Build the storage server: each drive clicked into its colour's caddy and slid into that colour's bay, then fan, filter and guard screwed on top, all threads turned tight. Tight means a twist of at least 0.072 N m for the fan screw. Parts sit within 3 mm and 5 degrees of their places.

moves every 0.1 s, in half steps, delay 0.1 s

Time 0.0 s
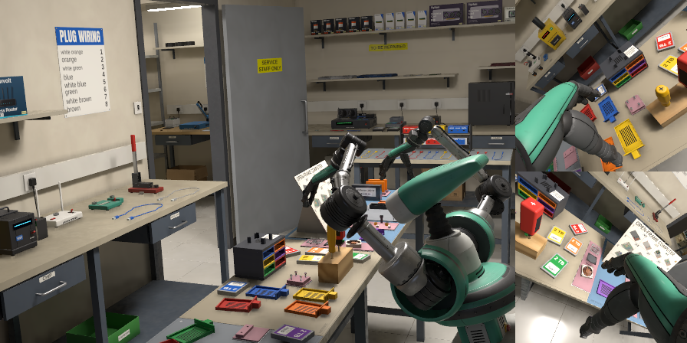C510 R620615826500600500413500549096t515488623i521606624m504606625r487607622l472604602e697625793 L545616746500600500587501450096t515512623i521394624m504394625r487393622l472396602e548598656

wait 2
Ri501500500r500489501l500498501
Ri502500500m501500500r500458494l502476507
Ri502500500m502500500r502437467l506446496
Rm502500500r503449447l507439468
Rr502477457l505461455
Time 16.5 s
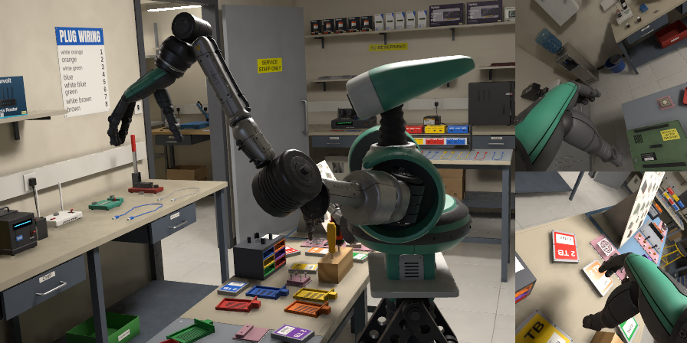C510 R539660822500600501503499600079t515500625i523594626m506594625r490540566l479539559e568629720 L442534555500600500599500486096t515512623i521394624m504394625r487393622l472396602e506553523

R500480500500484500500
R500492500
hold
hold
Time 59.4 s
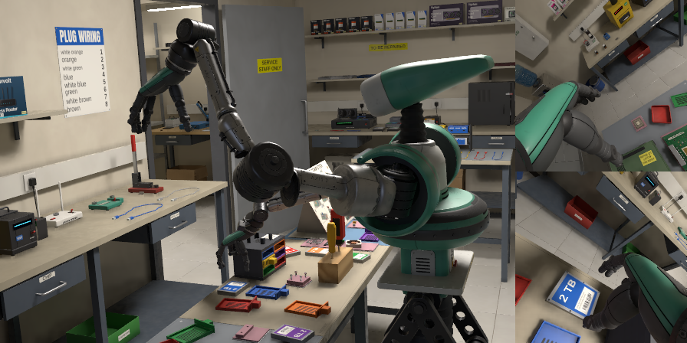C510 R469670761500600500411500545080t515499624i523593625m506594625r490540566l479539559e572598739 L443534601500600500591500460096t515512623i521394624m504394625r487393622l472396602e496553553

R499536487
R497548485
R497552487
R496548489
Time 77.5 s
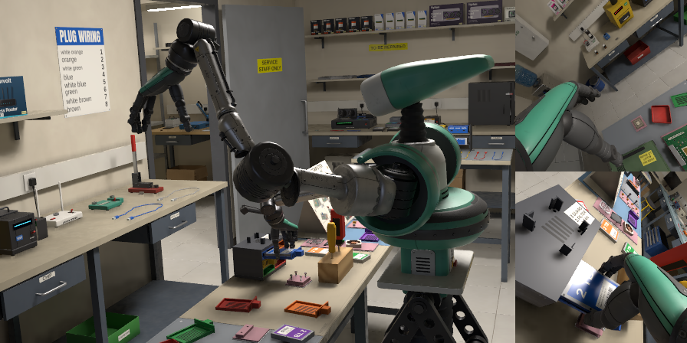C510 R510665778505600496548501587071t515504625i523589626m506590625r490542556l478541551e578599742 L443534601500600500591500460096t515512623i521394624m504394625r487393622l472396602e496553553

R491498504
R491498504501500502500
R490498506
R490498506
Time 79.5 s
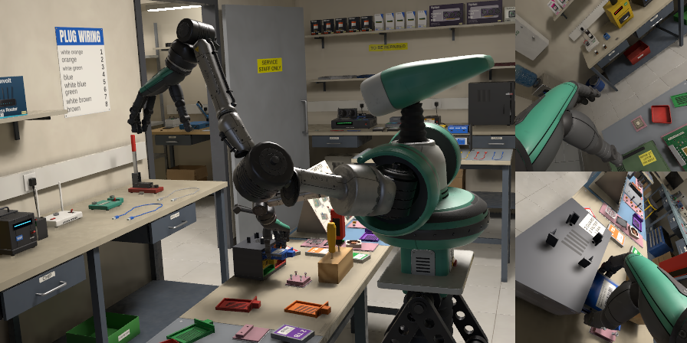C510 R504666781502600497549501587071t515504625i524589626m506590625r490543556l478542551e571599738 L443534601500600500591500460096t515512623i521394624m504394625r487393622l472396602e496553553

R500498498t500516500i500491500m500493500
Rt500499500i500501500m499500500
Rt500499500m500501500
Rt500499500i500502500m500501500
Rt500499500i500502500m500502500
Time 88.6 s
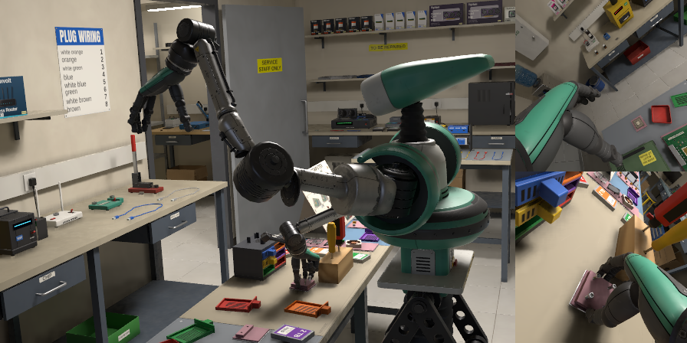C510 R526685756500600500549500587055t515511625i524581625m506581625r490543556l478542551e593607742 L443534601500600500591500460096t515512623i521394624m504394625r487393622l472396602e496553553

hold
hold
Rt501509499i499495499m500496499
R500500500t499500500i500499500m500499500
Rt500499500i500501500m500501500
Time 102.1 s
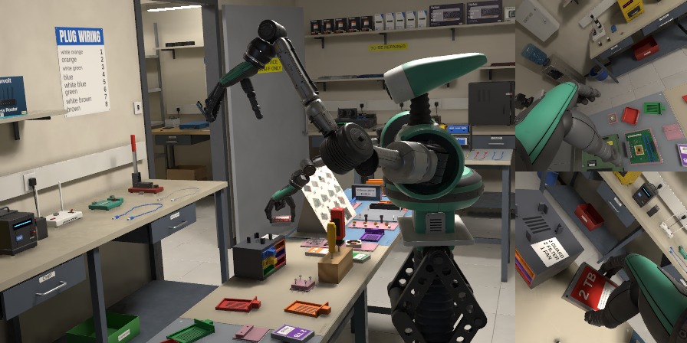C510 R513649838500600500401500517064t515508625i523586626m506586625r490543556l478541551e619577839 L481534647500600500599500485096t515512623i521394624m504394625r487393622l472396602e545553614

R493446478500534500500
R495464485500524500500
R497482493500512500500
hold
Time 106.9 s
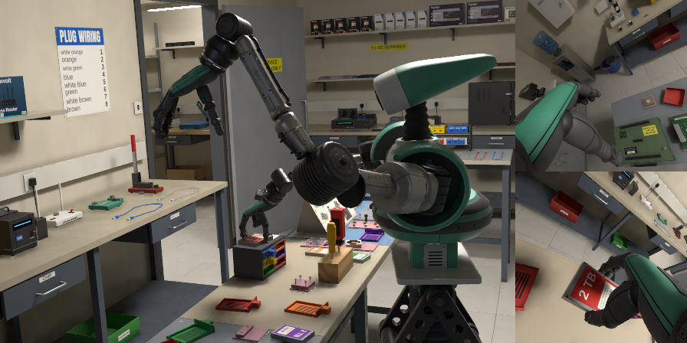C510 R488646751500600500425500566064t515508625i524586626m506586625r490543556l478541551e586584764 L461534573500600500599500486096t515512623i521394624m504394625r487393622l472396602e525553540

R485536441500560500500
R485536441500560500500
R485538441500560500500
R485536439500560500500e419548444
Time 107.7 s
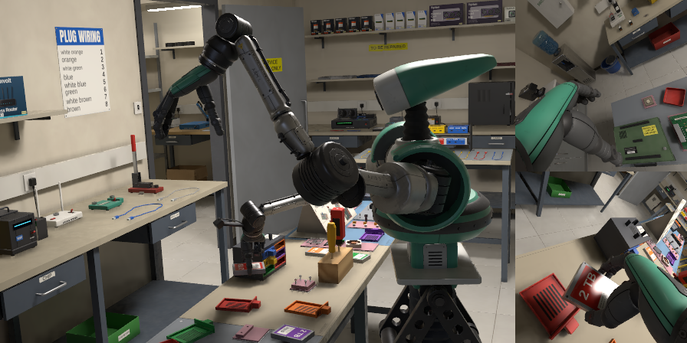C510 R481661727500600500501500600064t515508625i524586626m506586625r490543556l478541551e555605743 L461534573500600500599500486096t515512623i521394624m504394625r487393622l472396602e525553541

R491522461500540500500
R494518466500534500500
R494514474500526502500
R496512483500518502500
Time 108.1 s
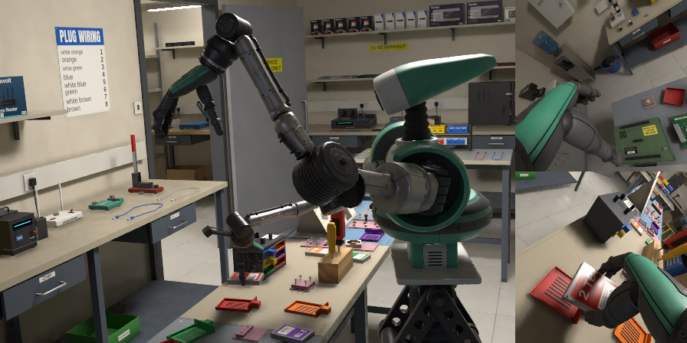C510 R480666719500600500527500596064t515508625i524586626m506586625r490543556l478541551e548609732 L461534573500600500599500486096t515512623i521394624m504394625r487393622l472396602e525553541

R498504491500510500500
hold
R500498500
hold
R498500501
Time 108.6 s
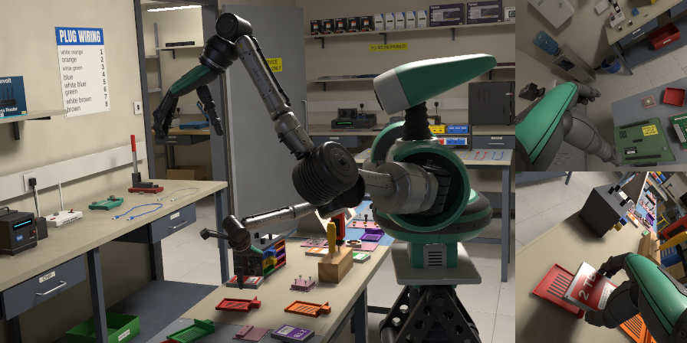C510 R479667718500600500531500595064t515508625i524586626m506586625r490543556l478541551e547610730 L461534573500600500599500486096t515512623i521394624m504394625r487393622l472396602e525553541

R488514506503500503500
R476530513507500506500
R467542517509500506500
R465546519511500507500
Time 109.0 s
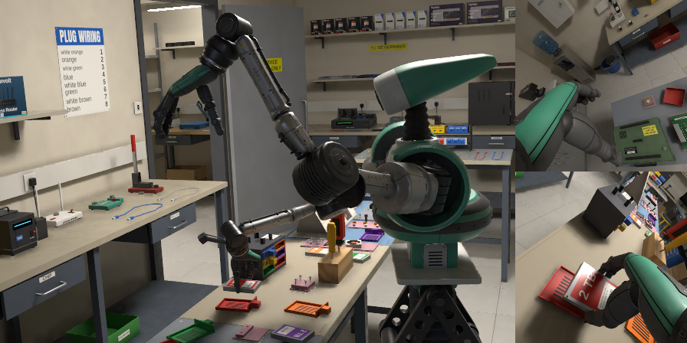C510 R475673721497600504531497595064t515508625i524586626m506586625r490543556l478541551e545611727 L461534573500600500599500486096t515512623i521394624m504394625r487393622l472396602e525553540

R470546514509500506500
R482542508507500504500
R493532504503500503500
R498522500
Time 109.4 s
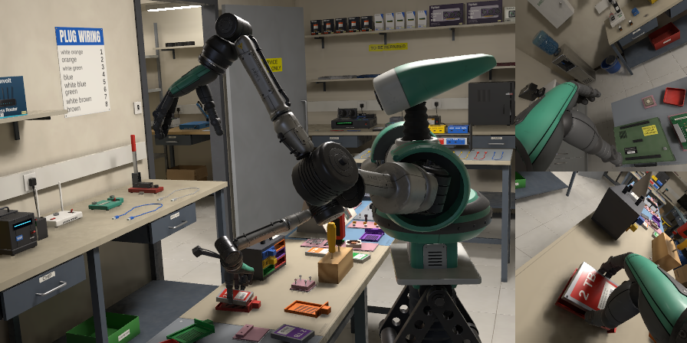C510 R470682723495599509531493595064t515507625i524586626m506586625r490543556l478541551e543612720 L461534573500600500599500486096t515512623i521394624m504394625r487393622l472396602e525553540

R503512495
R506504491
R506502493493498503500
R504504501487498503500e511496523
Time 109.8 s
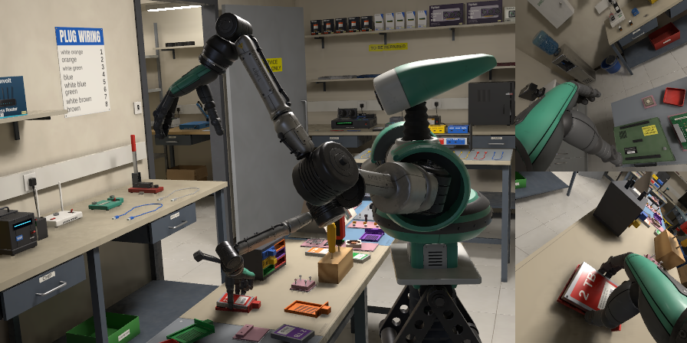C510 R471684722494600507531495595064t515508625i524586626m506586625r490543556l478541551e543613720 L461534573500600500599500486096t515512623i521394624m504394625r487393622l472396602e525553540

R501502504488500499500
R499500504492500492500
hold
hold
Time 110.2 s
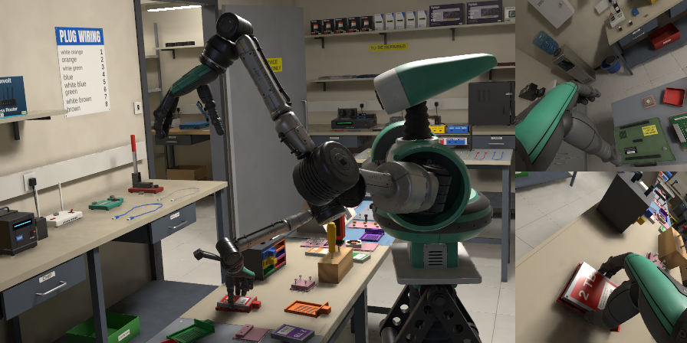C510 R471684722497600501531500595064t515507625i524586626m506586625r490543556l478541551e543612721 L461534573500600500599500486096t515512623i521394624m504394625r487393622l472396602e525553540

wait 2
R500502500t500530496i499484499m500485498
Rt500510500i500495500m500495500
Rt500499500i500501500m500501500
R500500500t500499500
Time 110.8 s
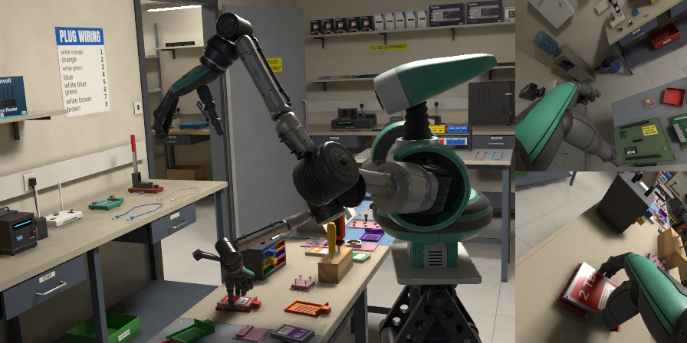C510 R471684722497600501531500595066t515506625i524586626m506586625r490543556l478541551e543612720 L461534573500600500599500486096t515512623i521394624m504394625r487393622l472396602e525553540

R500492500t500499500i500502500m500502500
R500484502498500500500t500499500i500502500m500502500
R498478500499500496500t500495500i500505500m500505500r500499501l500499501
R497480497497500493500t500497500i500504500m500503500r500499502l501497503
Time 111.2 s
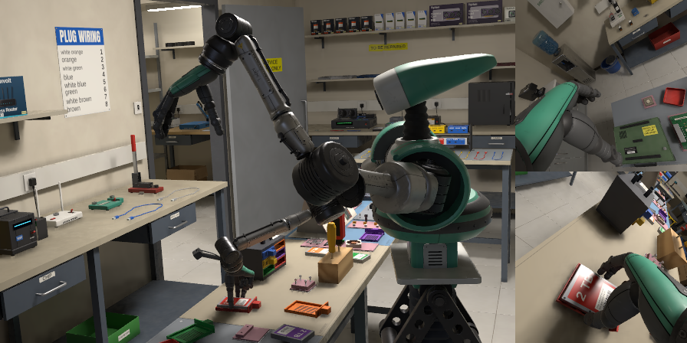C510 R471682722497600501531500595071t515504625i524589626m506589625r490543556l478541551e543611721 L461534573500600500599500486096t515512623i521394624m504394625r487393622l472396602e525553540

R497488497i500501500r500498506l501498505
Rt500501500r500499504
hold
Rr500498503l500500502
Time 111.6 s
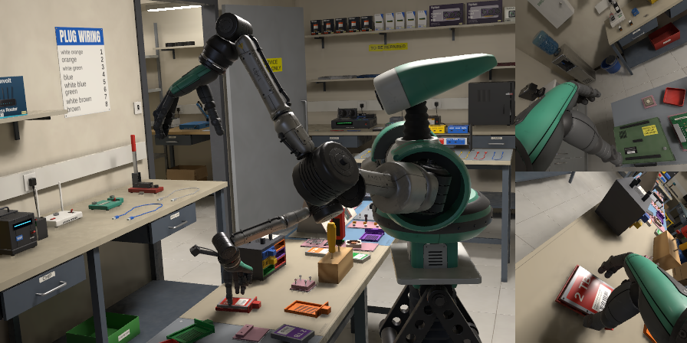C510 R470680722500600500531500595076t515501625i524591626m506592625r490541561l479539556e542611721 L461534573500600500599500486096t515512623i521394624m504394625r487393622l472396602e525553540

R500500500r500498503
Rr500499503l500500502
Rt500504500i500495500m500494500r500501503l501500503
R500502500t500509500i500490500m500489500
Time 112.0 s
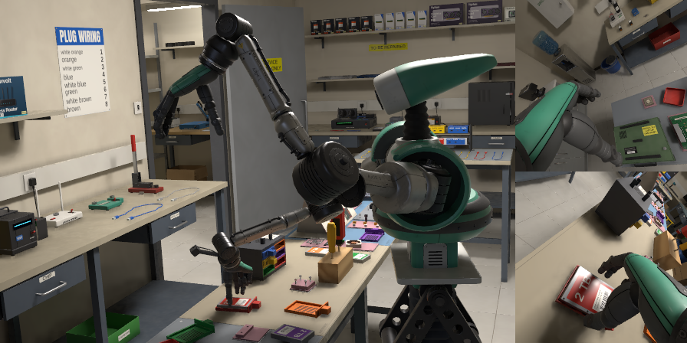C510 R470680722500600500531500595075t515502625i524591626m506591625r490539564l478539558e542611721 L461534573500600500599500486096t515512623i521394624m504394625r487393622l472396602e525553540

R500502500500502500500t500510500i500489500m500488500
R500502500t500509500i500491500m500495500
Rt500508500m500495500
R500500500t500502500
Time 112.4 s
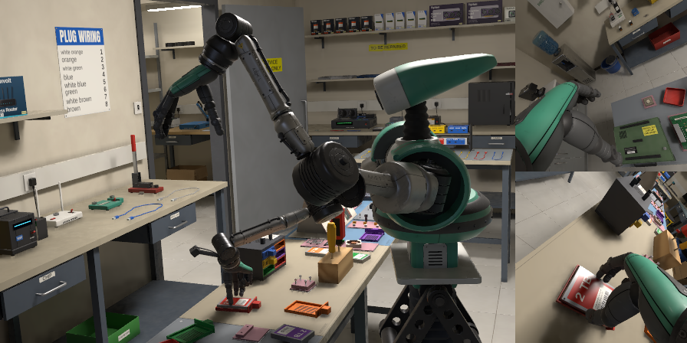C510 R470681722500600500531500595052t515513625i524579626m506580625r490540566l479539560e541611720 L461534573500600500599500486096t515512623i521394624m504394625r487393622l472396602e525553540

Rt501513498i499492499m500490498r500500498l500500498
R500502500t500502500i500499500m500499500r499500500l499500500
R502504500t501511498i500495499m500496499r500500499l500500499
R502504500t500496500i500503500m500504501r500500501l500500501
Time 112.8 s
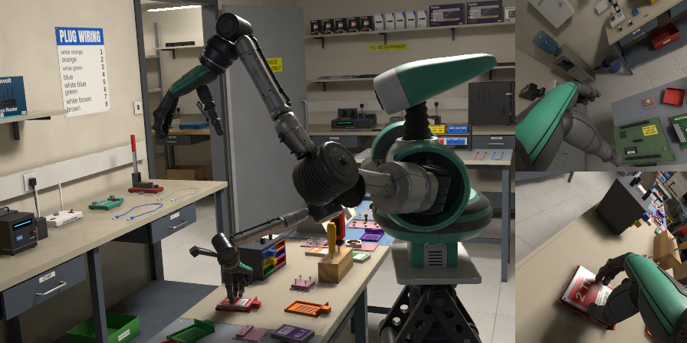C510 R470681722500600500532500595039t515520624i523574625m506574625r490540565l478539559e541611720 L461534573500600500599500486096t515512623i521394624m504394625r487393622l472396602e525553540

R500508500t500496500i500503500
R500512500
R500518498
R500524500t500496501
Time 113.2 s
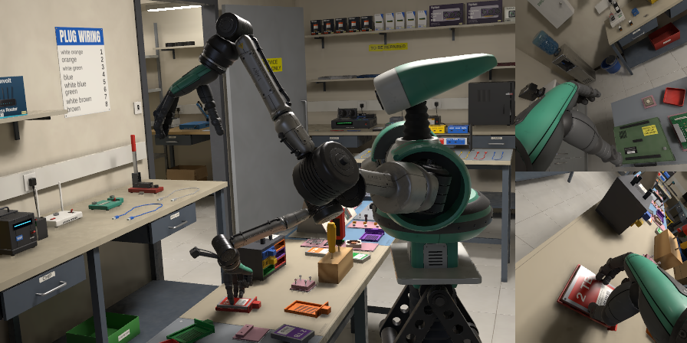C510 R470682722500600500532500595041t515520624i523576625m506575625r490540566l478539560e541611719 L461534573500600500599500486096t515512623i521394624m504394625r487393622l472396602e525553540

R502528500t500495501
R502532500t500494501m501502501
R502534500t500493501
Rt500492501
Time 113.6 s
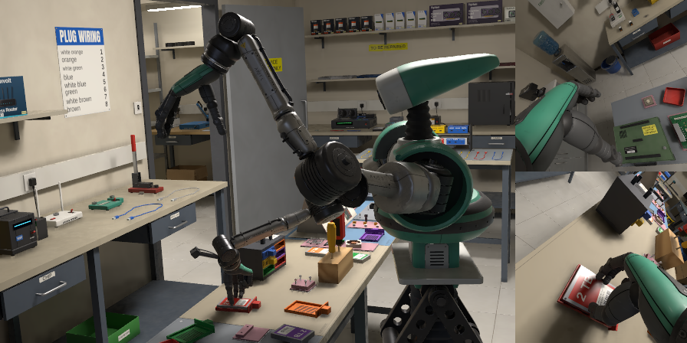C510 R470682722499600500532500595041t515521624i523576625m506576624r490540566l478539560e541611718 L462534572500600500599501486096t515512623i521394624m504394625r487393622l472396602e525553540

Rt500491502i501502501m501503502
hold
Rt500490502
R502522500t500483501i501508501m501509502
R502498500t500475500i501516500m501517501
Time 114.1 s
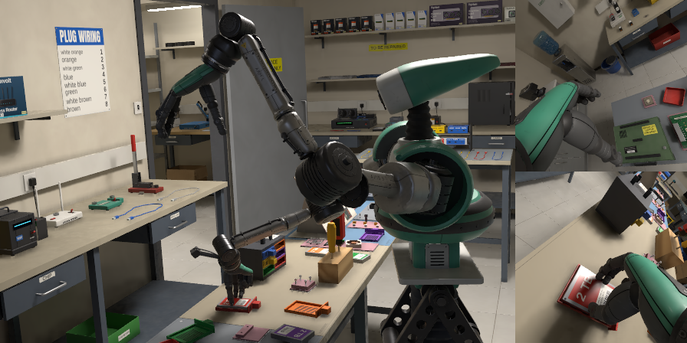C510 R470682722499600500532501595041t515521624i524576626m507576625r490540566l478539560e541611719 L462534572500600500599501486096t515512623i521394624m504394625r487393622l472396602e525553540

R504482499t500466497i500524499m500525500
R509474496t500478497i500522498m500528498
R513478495t500495499i499509499m499510499
R511488496t500504501i499499500m499499500
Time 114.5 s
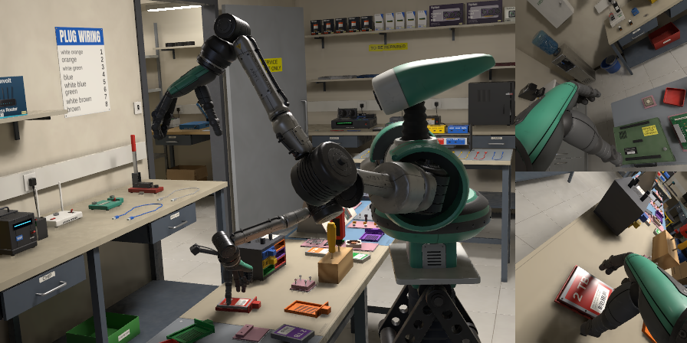C510 R471679721500600500532500595096t515489623i524603625m507605625r490540566l478539560e543611722 L460534573500600500599500486096t515512623i521394624m504394625r487393622l472396602e525553540

Rt500506502m500493501
Rt500503501m500496500
hold
hold
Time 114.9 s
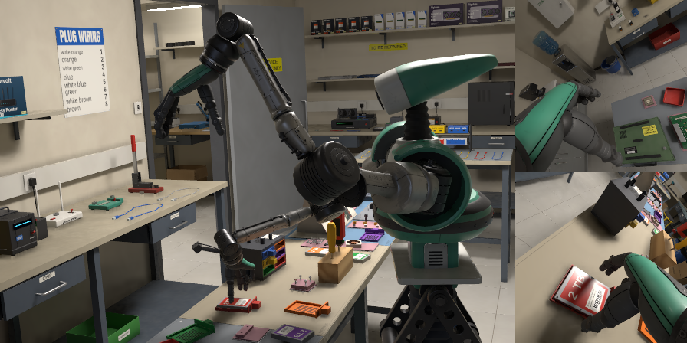C510 R472678721500600500531500595089t515495624i523599625m506598625r490540566l478539560e543611723 L461534573500600500599500486096t515512623i521394624m504394625r487393622l472396602e525553540

hold
R500512498500498500500
R500528498
R500534498
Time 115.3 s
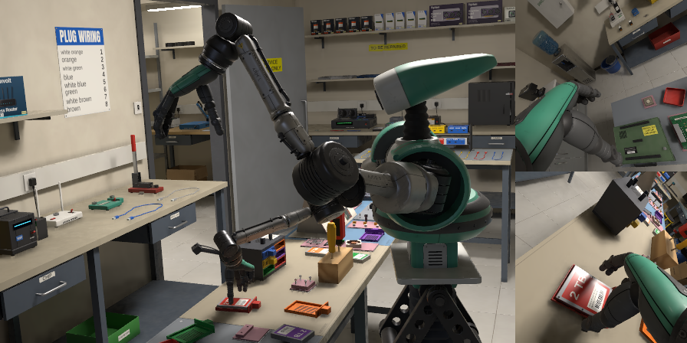C510 R472681721500600500531500595089t515495624i523599625m506598625r490540566l478539560e543612721 L461534573500600500599500486096t515512623i521394624m504394625r487393622l472396602e525553540

R498530500
R498524500
R500518500
R500510500
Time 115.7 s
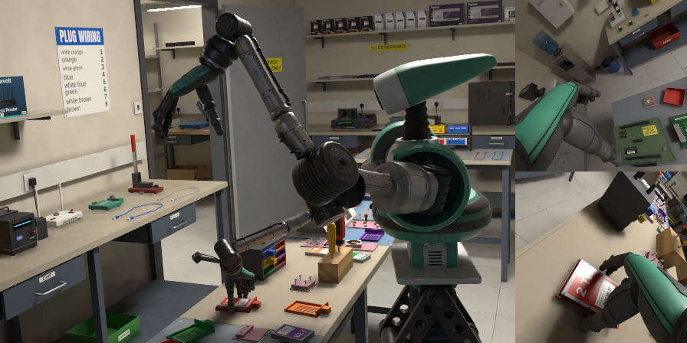C510 R472686721500600500531500595089t515495624i523599625m506598625r490540566l478539560e542613718 L461534573500600500599500486096t515512623i521394624m504394625r487393622l472396602e525553540

hold
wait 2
Rt500503500i500496500m500496500
Rt500508500i500491500m500491500
Rt500512500i500487500m500487500
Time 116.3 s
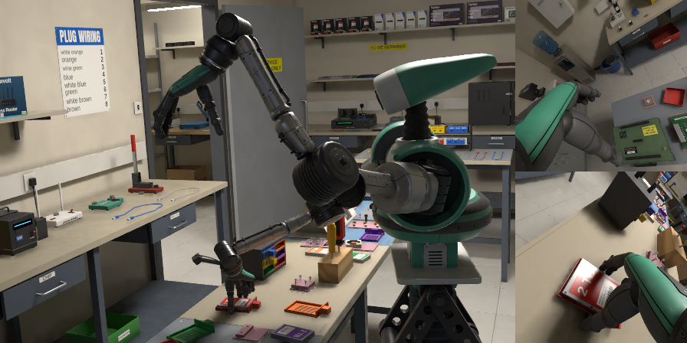C510 R472687721500600500531500595082t515498625i523594625m506596625r490540566l478539560e542613718 L461534573500600500599500486096t515512623i521394624m504394625r487393622l472396602e525553540

Rt500511500i500494501m500487501
Rt500506501m500498501
Rt501522500i499489501m500491500r500500498l501500498
Rt502538496i499481499m500483498r500500497
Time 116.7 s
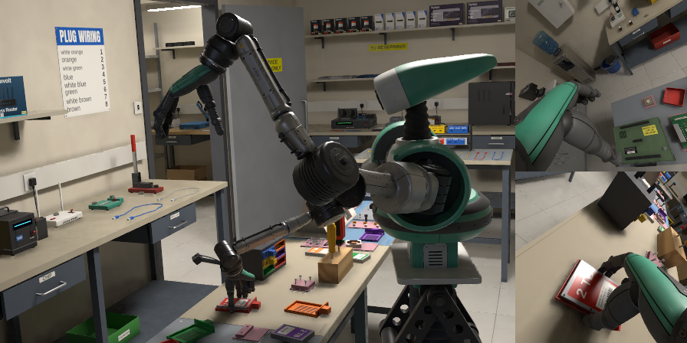C510 R472686721500600500531500595073t515503625i523590626m506591625r490540566l479539559e542613718 L461534573500600500599500486096t515512623i521394624m504394625r487393622l472396602e525553540

Rt502543493i499478498m499480496l501500497
Ri499477498m499479496r500500497
Rt503543492r500500497l501500497
Rr500500497
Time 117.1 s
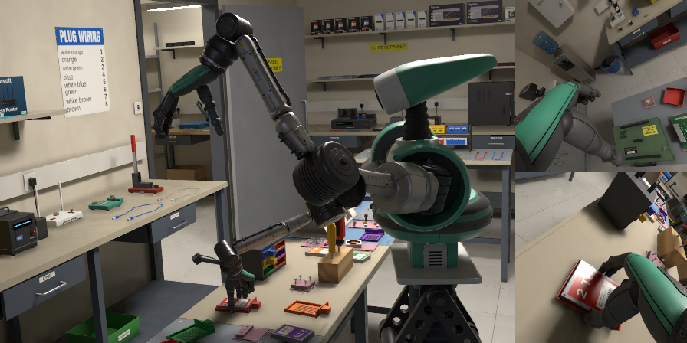C510 R472687721500600500531500595071t515504625i524589626m506590625r490540562l479539556e542613718 L461534573500600500599500486096t515512623i521394624m504394625r487393622l472396602e525553540

Rr500500497l500500498
Rr500501497l500500498
R502496500
R502488500r500501498l500501498
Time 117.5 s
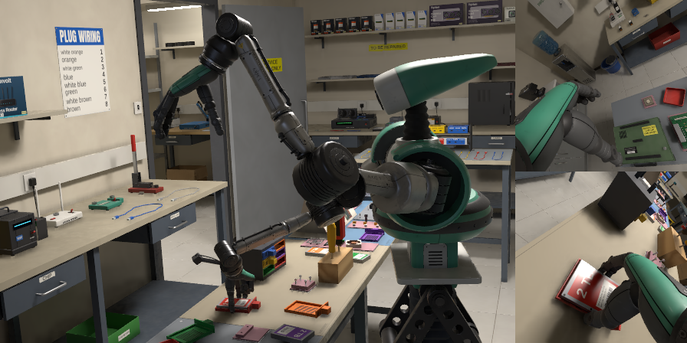C510 R472686721500600500531500595071t515504625i524589626m506590625r490540558l479539553e542613718 L461534573500600500599500486096t515512623i521394624m504394625r487393622l472396602e525553540

R501470502e501488521
R505452505
R519436523500502500500r499501499l500501499
R536426541500504500500
